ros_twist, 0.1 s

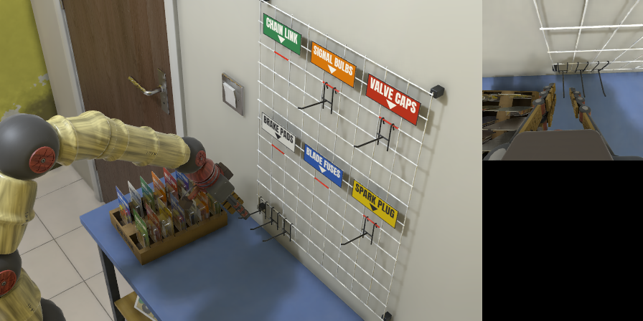R 563 217 144, 48 12 -87, 25 -97 1, 31. Base. Camera 134 -851 1249, 29 71 -64, 92 -39 -1

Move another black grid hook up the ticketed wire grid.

twist: {linear: {x: 0.073, y: 0.020, z: -0.091}, angular: {x: 0.00, y: 0.00, z: 0.00}}
gripper: {position: 0.031}
cmd_vel: {linear: {x: 0.000, y: 0.000}, angular: {z: 0.00}}
